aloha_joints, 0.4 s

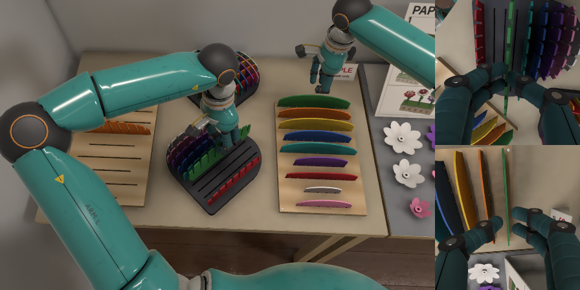R joints 133 35 -88 59 106 -89 47, 626 -26 124, 5 -1 -100, 99 9 5, 10, tips 0 -14 146, 12 13 147, -12 13 147. L joints -28 138 71 110 -56 82 106, 419 201 135, -10 -5 -99, 63 77 -10, 0, tips 0 6 145, 12 -8 146, -12 -8 146. Torso joints 354. Base. Camera 58 170 819, 46 5 -89, 12 -99 1
[-0.495, 2.411, 1.232, 1.916, -0.982, 1.430, 1.847, 0.00, 0.000, 0.006, 0.145, 0.012, -0.008, 0.146, -0.012, -0.008, 0.146, 2.313, 0.618, -1.536, 1.030, 1.843, -1.558, 0.812, 0.08, 0.000, -0.014, 0.146, 0.012, 0.013, 0.147, -0.012, 0.013, 0.147, 0.354, 0.000, 0.000, 0.000]

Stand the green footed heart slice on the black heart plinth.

[-0.547, 2.416, 1.209, 1.948, -1.026, 1.353, 1.853, 0.00, 0.000, -0.018, 0.130, 0.012, 0.011, 0.137, -0.012, 0.012, 0.136, 2.313, 0.619, -1.536, 1.031, 1.844, -1.558, 0.812, 0.08, 0.000, -0.014, 0.146, 0.012, 0.013, 0.146, -0.012, 0.013, 0.146, 0.354, 0.000, 0.000, 0.000]
